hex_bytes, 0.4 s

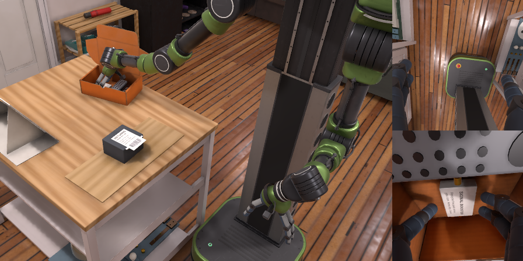R -395 1025 1599, -41 90 15, -34 0 -94, 62, tips 0 -39 145, 12 41 146, -12 38 146. L 276 934 713, -3 100 -4, -81 0 58, 126, tips 0 75 145, 12 -74 147, -12 -74 147. Base. Camera 1051, 4 63 78, 100 -6 0

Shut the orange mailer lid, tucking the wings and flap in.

7DC8007948008008008018008008008007E68018007EC802800800800800800800000800800800800800800800800800800800800
